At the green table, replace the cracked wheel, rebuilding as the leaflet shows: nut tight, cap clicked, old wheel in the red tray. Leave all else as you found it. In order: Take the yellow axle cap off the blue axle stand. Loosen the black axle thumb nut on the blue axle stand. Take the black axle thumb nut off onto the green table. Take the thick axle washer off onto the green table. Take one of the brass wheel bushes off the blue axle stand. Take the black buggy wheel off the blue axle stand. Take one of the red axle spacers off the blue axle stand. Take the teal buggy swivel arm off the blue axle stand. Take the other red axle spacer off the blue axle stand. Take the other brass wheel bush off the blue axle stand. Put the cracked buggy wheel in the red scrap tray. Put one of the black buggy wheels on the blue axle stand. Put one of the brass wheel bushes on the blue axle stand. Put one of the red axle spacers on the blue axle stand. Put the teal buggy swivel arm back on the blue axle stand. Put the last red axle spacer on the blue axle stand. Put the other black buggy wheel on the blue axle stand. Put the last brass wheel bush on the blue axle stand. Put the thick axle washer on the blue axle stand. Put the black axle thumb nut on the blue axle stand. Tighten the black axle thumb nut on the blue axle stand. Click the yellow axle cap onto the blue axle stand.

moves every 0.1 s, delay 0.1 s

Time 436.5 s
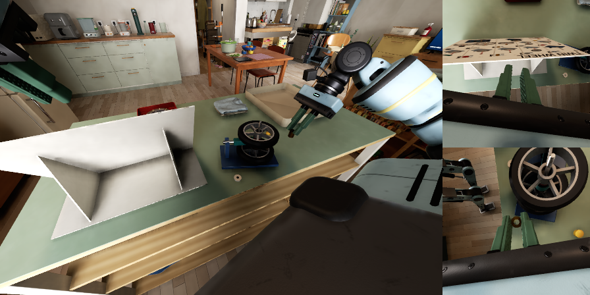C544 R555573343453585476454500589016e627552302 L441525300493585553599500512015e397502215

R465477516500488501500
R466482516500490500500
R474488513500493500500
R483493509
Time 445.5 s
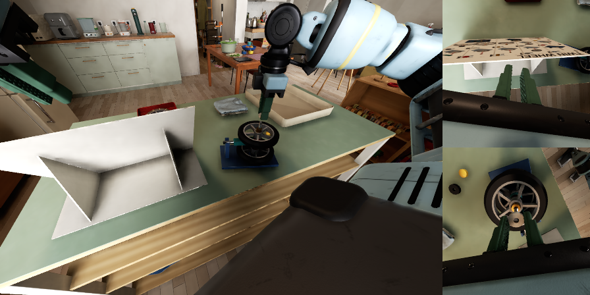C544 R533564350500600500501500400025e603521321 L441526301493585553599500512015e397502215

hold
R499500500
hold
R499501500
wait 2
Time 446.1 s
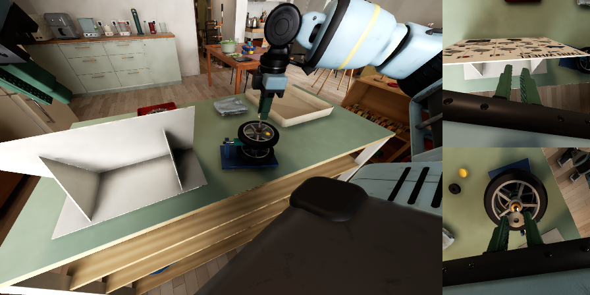C544 R533565350500600500501500400025e602521321 L441526301493585553599500512015e397502215

hold
R500507501
R500514501
R500515501
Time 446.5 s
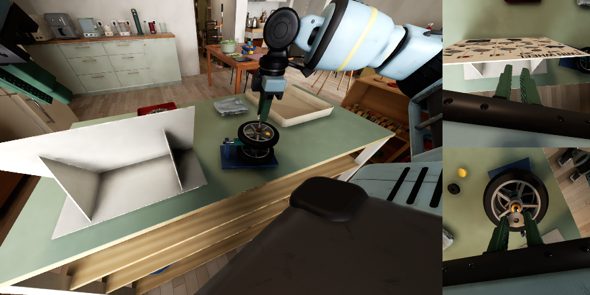C544 R532567351500600500501500400025e602521321 L441526301493585553599500512015e397502215

R500511500e501508502
R500506500
hold
hold
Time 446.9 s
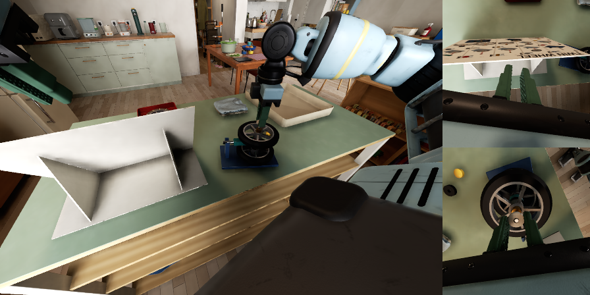C544 R532571351500600500501500400025e603524322 L441526301493585553599500512015e397502215

R500508500
R500515500
R500515500
R500511501
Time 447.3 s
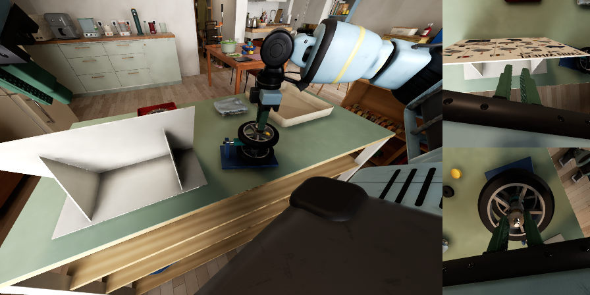C544 R533575350500600500501500400025e603525322 L441526301493585553599500512015e397502215

R500506501
hold
hold
R500503500500500500515
hold
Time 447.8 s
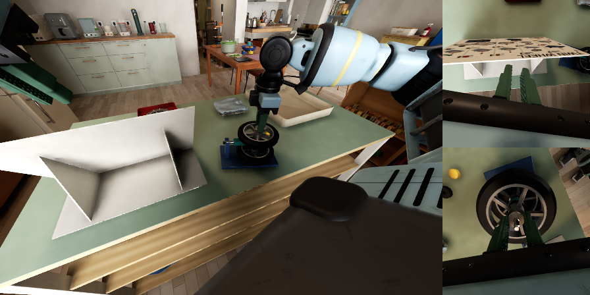C544 R532577351500600500501500400025e603526322 L441526301493585553599500512015e397502215

hold
hold
R500497500
R500488500500498500500
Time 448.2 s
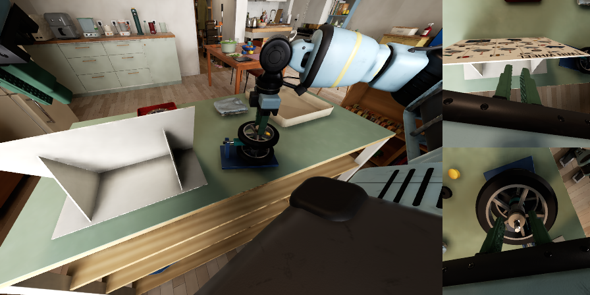C544 R533577351500600500501500400040e604526322 L441526301493585553599500512015e397502215

R500479502500496500500
R502474508500493500500
R505476515500488500506
R509487527500483500500
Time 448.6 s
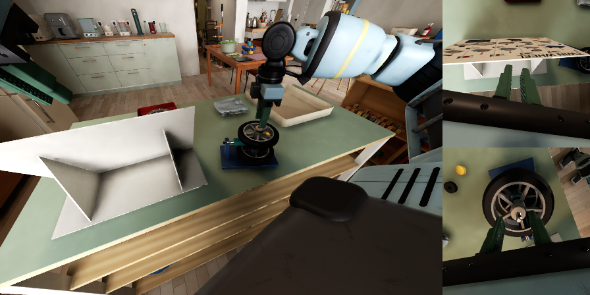C544 R533569352500600500507500400040e603523322 L441526301493585553599500512015e397502215

R511502537500479500500
R513515542500474500500
R513524542501470501500
R512530541501468501500
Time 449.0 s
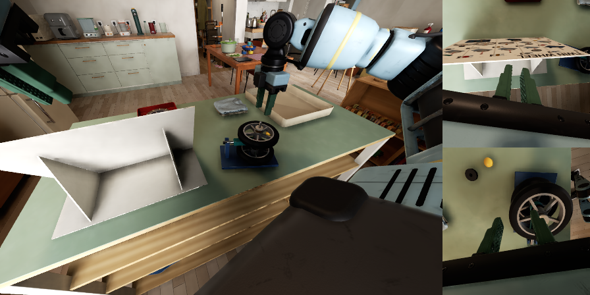C544 R538569367500600500538499408046e600523323 L441526301493585553599500512015e397502215

R512533540501467500500
R511535538501468500500e486513510
R510537536501470501500e485517511
R509539532501474501500e484516510
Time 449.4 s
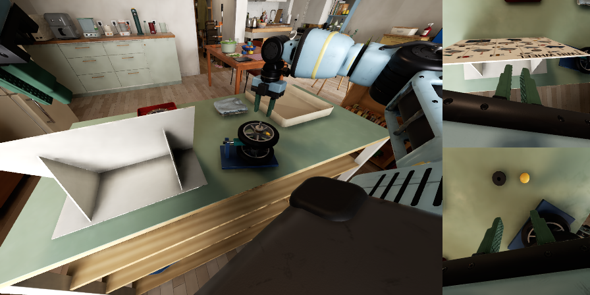C544 R543583384500600499577499437046e594527327 L441526301493585553599500512015e397502215

R508538527501479500500
R505530519501486500500
R503521510501492500500
R502512504
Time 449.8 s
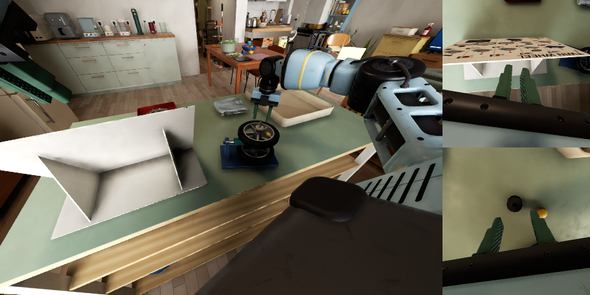C544 R547597396500600499593499464046e587533331 L441525300493585553599500512015e397502215

R500504501501499500500
hold
hold
R500508500
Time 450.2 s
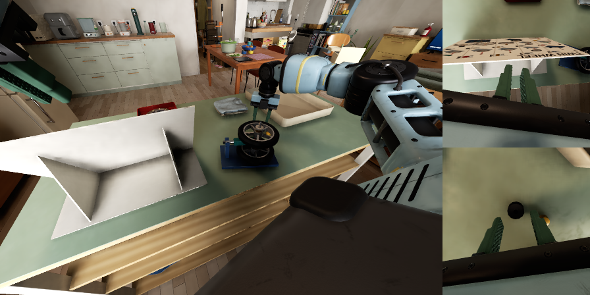C544 R547600397500600500595500468046e586534332 L441525300493585553599500512015e397502215

R500516501
R499518501
R499514500
R500511500
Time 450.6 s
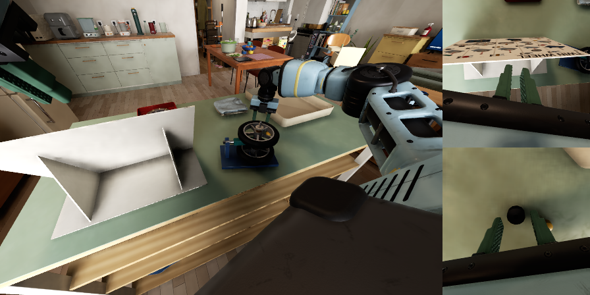C544 R547606397500600500595500468046e585536332 L441525300493585553599500512015e397502215

R500508500
R500505500
R500502500
hold
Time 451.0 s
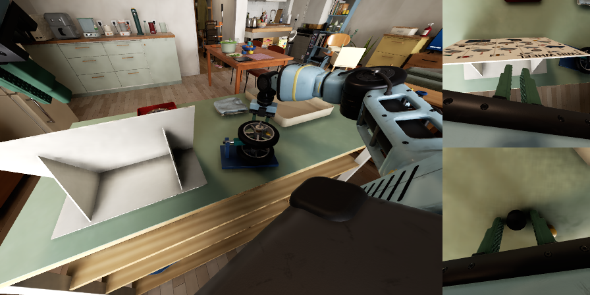C544 R547609397500600500595500468046e585538332 L441525300493585553599500512015e397502215

R500500500500500500460
R500500500500500500460
R500500500500500500460
R500500500500500500468
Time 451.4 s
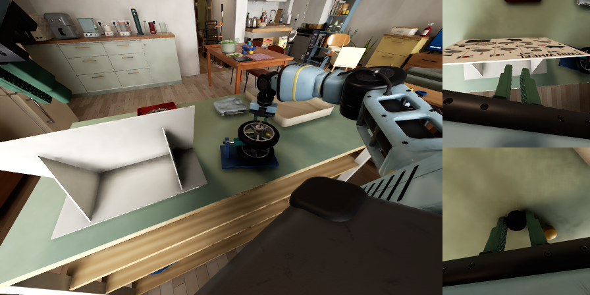C544 R547610397500600500595500468031e585538332 L441525300493585553599500512015e397502215

hold
hold
R500489500
R500478499
R498470494500495500500
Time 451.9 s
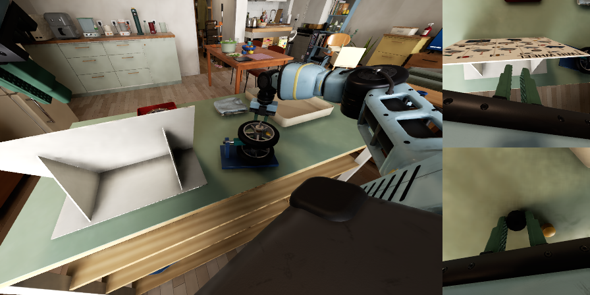C544 R547606397500600500595500468030e585537332 L441525300493585553599500512015e397502215

R497465489500489500500
R495461482500483500500
R493460474500477500500
R491461469500472500500
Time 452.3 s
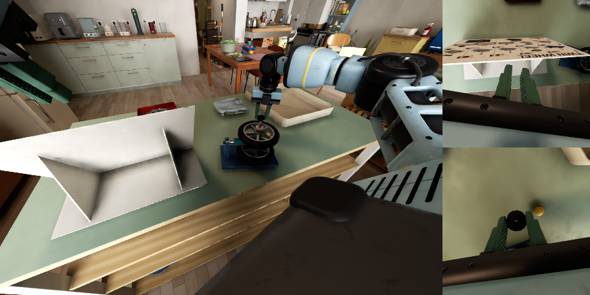C544 R545591391500600500599500487030e590531330 L441525300493585553599500512015e397502215

R490463467500470500500
R490466465500469500500
R489468463499468500500
R488471461499469499500e509496494
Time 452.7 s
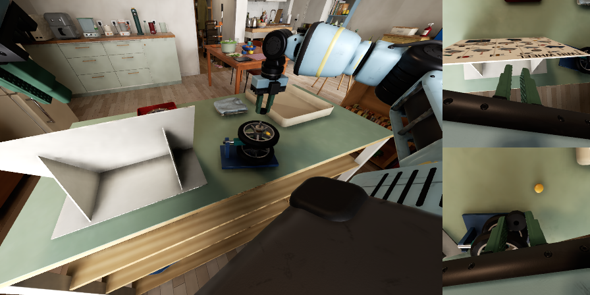C544 R541575376500600501595500532030e597526325 L441525300493585553599500512015e397502215

R487474459500471499500e507496495
R488482459499475500500e506498496
R488488461499480500500
R490495470499487500500
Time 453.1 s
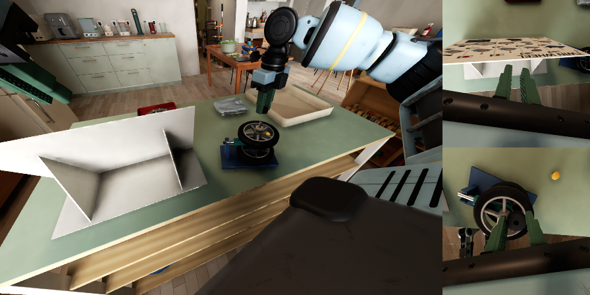C544 R535565358500600501574500568030e601525323 L441525301493585553599500512015e397502215

R493500480499492500500
R497501490
R499501497
hold
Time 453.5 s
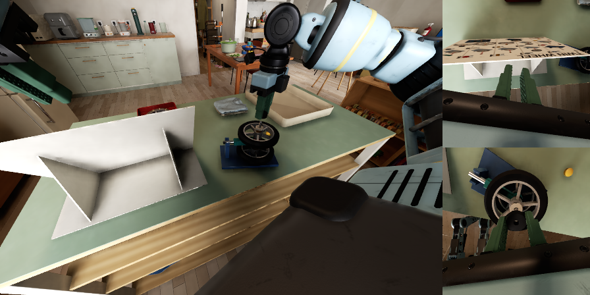C544 R532564351500600500566500575030e602524322 L441525301493585553599500512015e397502215

hold
R500507500
R500514500
R500515500
R500512500
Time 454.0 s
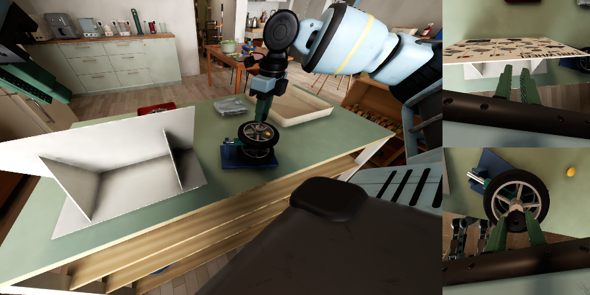C544 R532568351500600500566500575030e602525322 L441525301493585553599500512015e397502215

R500507500
hold
hold
hold
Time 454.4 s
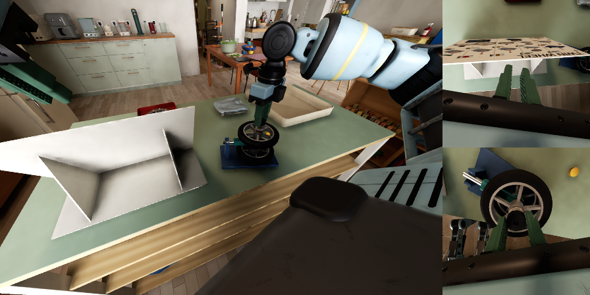C544 R532571351500600500566500575030e603526322 L441525301493585553599500512015e397502215

R500506501
R500512501
R500510501
hold
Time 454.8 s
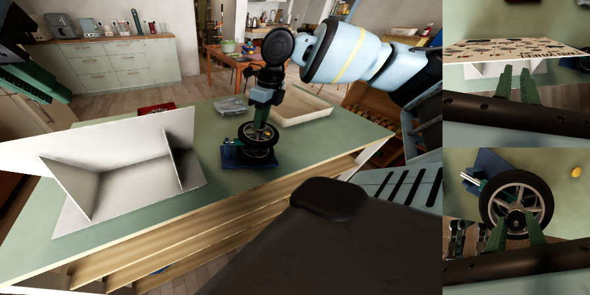C544 R532573351500600500566500575030e603527322 L441525301493585553599500512015e397502215

hold
R500504501500522500500
R500504501500544500500
R500504501500551499500e499501501
R500504501499551499500
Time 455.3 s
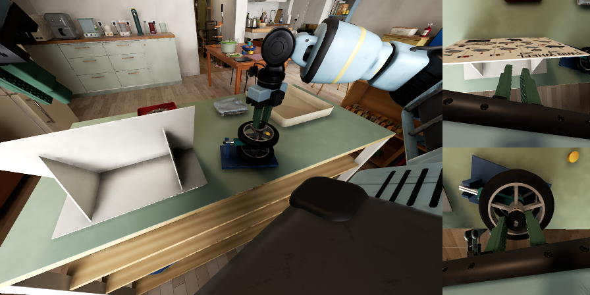C544 R532573351500600500587500550030e603527322 L441525301493585553599500512015e397502215

R499504501499552500500
R499503501500551500500
R499503501500551500500
R499503501499552500500e500501500
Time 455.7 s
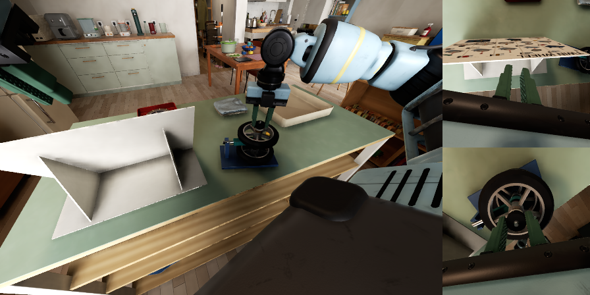C544 R532574351500600500597500475030e603526322 L441526301493585553599500512015e397502215

R499503501499552500500
R499503501500552500500
R499503501500552500500
R498503501499552500500e499500501
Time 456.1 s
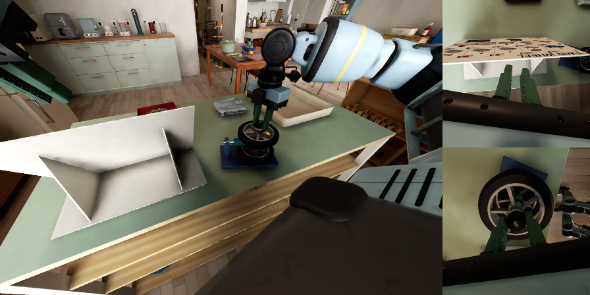C544 R533573351500600500552500415030e603525322 L441525300493585553599500512015e397502215

R498503502499551500500
R498503502499552500500
R498503502499552500500
R498503502499552500500
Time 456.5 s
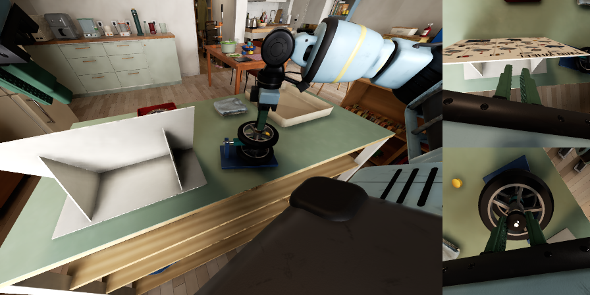C544 R533574351500600500477500403030e603525322 L441526301493585553599500512015e397502215

R498503502499552500500e500500500
R498503502500552500500
R499503502500552500500
R499503503500552501500
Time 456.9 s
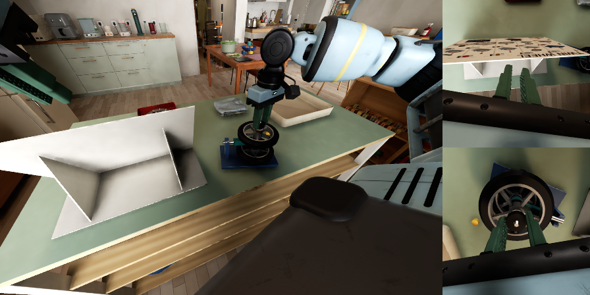C544 R533574350501600500415501447030e603523322 L441525301493585553599500512015e397502215

R499503503500552501500e500500500
R499503503500553500500
R499503503500552500500
R499503503500552500500e500500500
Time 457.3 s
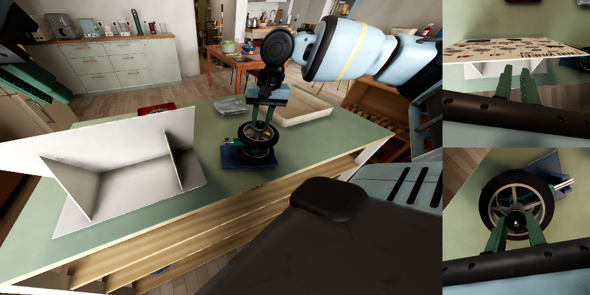C544 R532574350500600500402500522030e603522321 L441525301493585553599500512015e397502215

R499502503500552500500
R499502502500552500500
R499502502500552500500
R500502502500549500500e500500500
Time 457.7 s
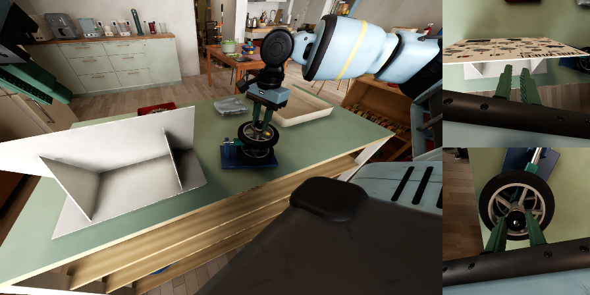C544 R532574350500600500446500584030e603521321 L441525301493585553599500512015e397502215

R500502502500530500500
R500502502500511500511
hold
hold
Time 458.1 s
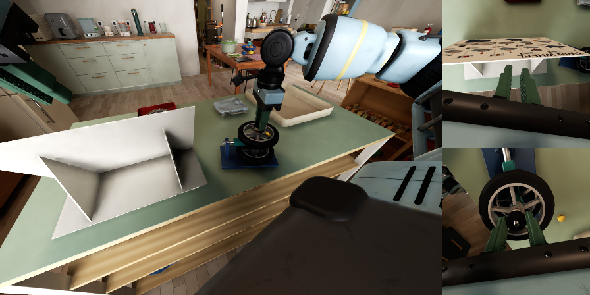C544 R532574351500600500489500599030e603521321 L441525301493585553599500512015e397502215

hold
hold
R500499499
R500498499500496500500
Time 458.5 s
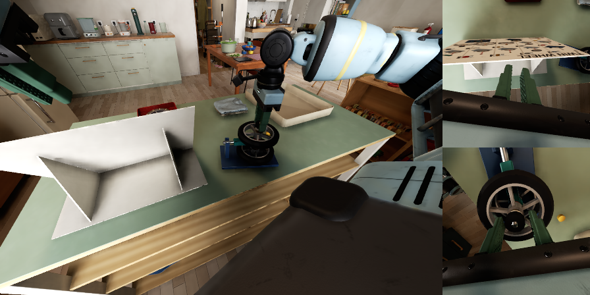C544 R532574351500600500490500599041e603521321 L441526301493585553599500512015e397502215

R500498500500478500500
R500499500500459500500
R500500500500451500500
R500500500500449500500
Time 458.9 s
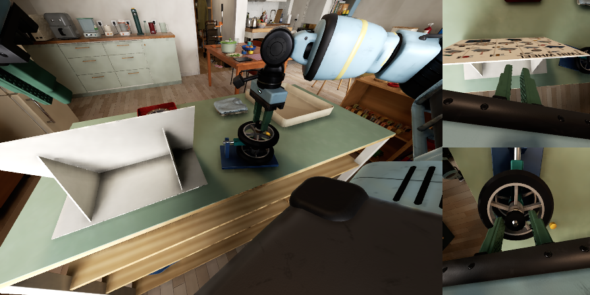C544 R532574351500600500459500591041e603521321 L441526301493585553599500512015e397502215

R500500500500449500500
R500500500500449501500e501505501
R500500500500448501500
R500501500501448500500
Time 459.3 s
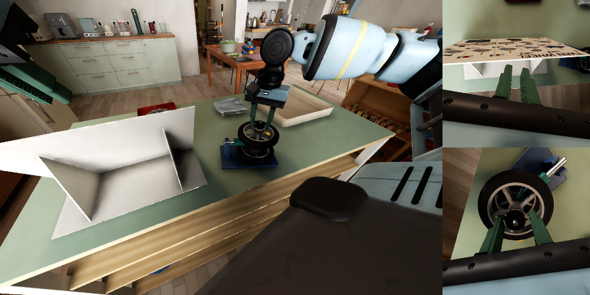C544 R532574351500600500406500535041e603522321 L441526301493585553599500512015e397502215

R500500500501449500500
R500500500500449500500e500506502
R500500500500449500500
R501501500500449500500
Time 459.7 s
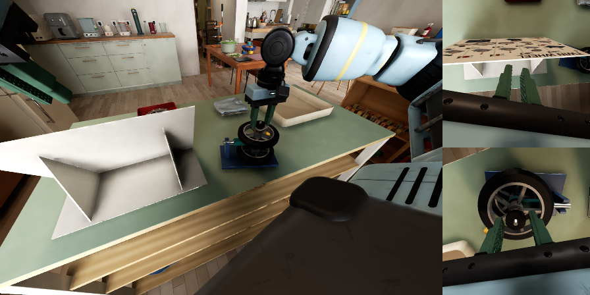C544 R532574351500600500409500458041e603524321 L441525301493585553599500512015e397502215

R500500500500449500500
R500500500500449500500
R500500500500449500500
R500500500500449500500
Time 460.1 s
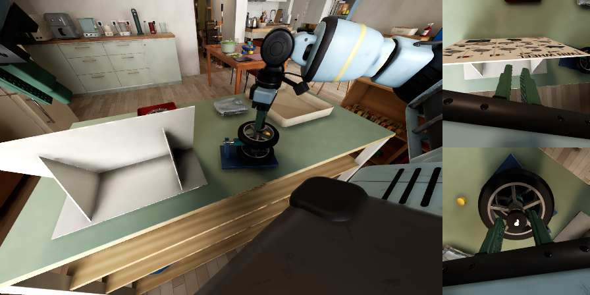C544 R532574351500600500465500406041e603524321 L441526301493585553599500512015e397502215

R500500500501448501500e500504501
R500500500501449501500
R500500500500449500500
R500500500500448500500
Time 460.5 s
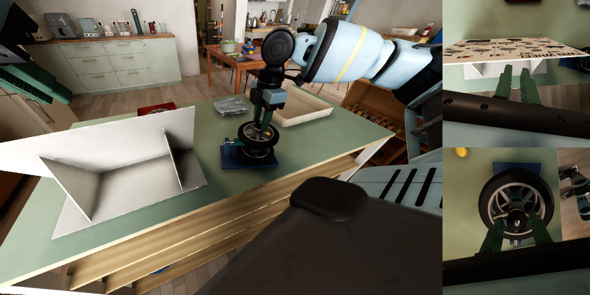C544 R533574351500600500541500409041e603525322 L441526301493585553599500512015e397502215

R500500500500448500500e501505501
R500500500501448500500
R500500500501449500500
R500500500500449501500
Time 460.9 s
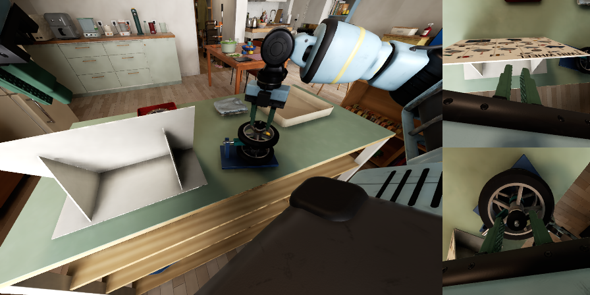C544 R532574351500600500594500465041e603526322 L441526301493585553599500512015e397502215

R500500500500448500500
R500500500500449500500
R500500500500449500500e500504501
R500500500500452501500
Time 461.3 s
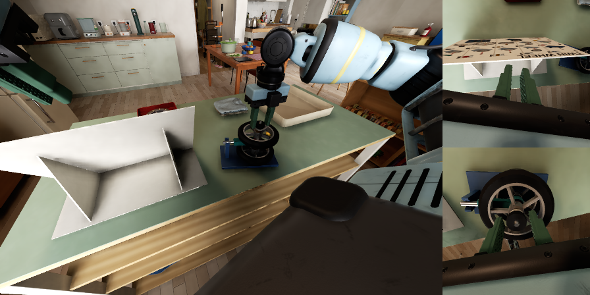C544 R532574351500600500591500541041e603526322 L441526301493585553599500512015e397502215

R500500500500470501500
R500500500500490500500
hold
R500500500500500500460
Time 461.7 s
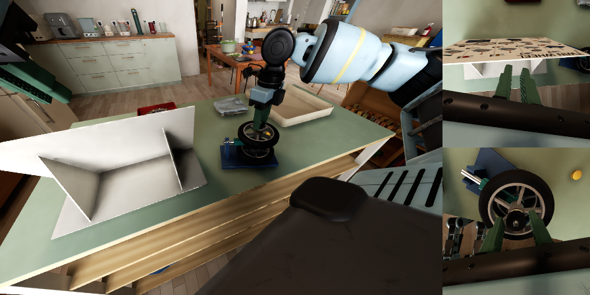C544 R532573350500600500563500578041e603527322 L441525300493585553599500512015e397502215

hold
hold
hold
hold
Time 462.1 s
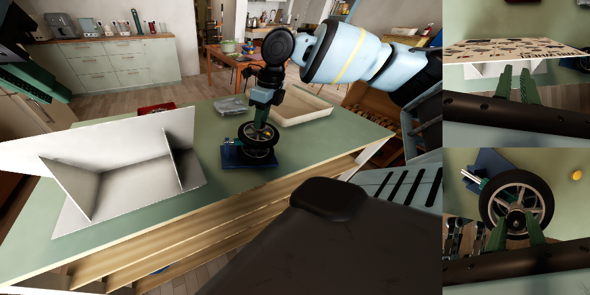C544 R532573351500600500563500578030e603527322 L441525301493585553599500512015e397502215

R500501501
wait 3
R500501501500522500500
R500501501500544500500
R500501500500551499500e501501500
R500501500500551499500
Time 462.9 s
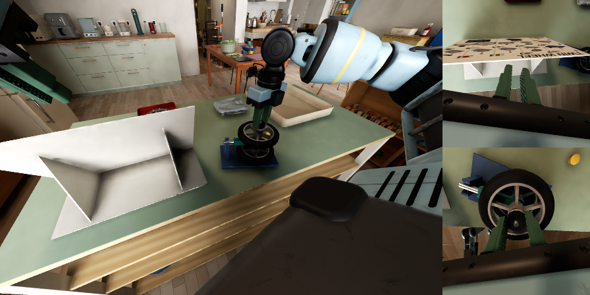C544 R532573351500600500585500553030e603527322 L441525301493585553599500512015e397502215

R500501500500552500500
R500501500500552500500
R500501500499551499500
R499501500499551499500e499501501
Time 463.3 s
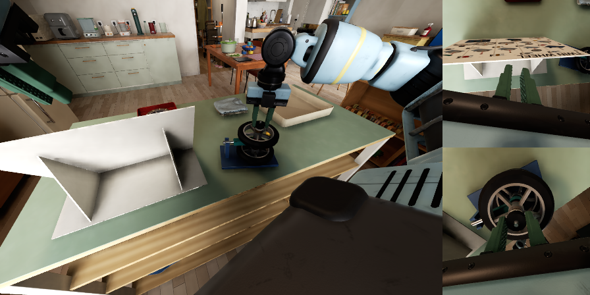C544 R533574351500600500597500477030e603526322 L441526301493585553599500512015e397502215

R499501500500552500500
R499501500500551500500
R499501500499551500500
R499501501499551500500
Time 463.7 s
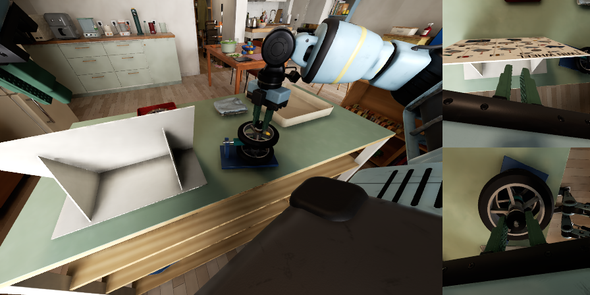C544 R533574351500600500553500415030e603526322 L441525301493585553599500512015e397502215

R499501501499552499500
R499501501499551499500e498499501
R499501501499552500500
R499501501500552500500
